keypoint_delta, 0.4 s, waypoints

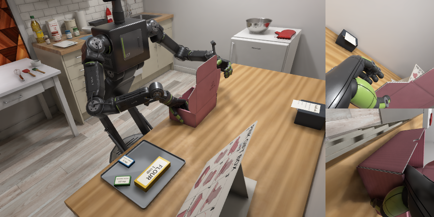R 60 660 888, 45 79 -42, 47 19 86, 3, tips 17 31 124, 21 51 122, 6 47 126, -12 44 120, -27 49 109. L 279 495 1089, -45 10 -89, -89 5 45, 38, tips 15 -20 124, 21 -73 125, 4 -73 125, -13 -74 121, -28 -74 109. Base. Camera 1519, -4 55 83, 100 7 0

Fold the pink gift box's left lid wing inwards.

R500515499500500502496498494t502531486i499491496m498489494r500499500l500500500 L487505475513498492490500504t500495500i500508500m500508500r500507500l500509500 B500500500
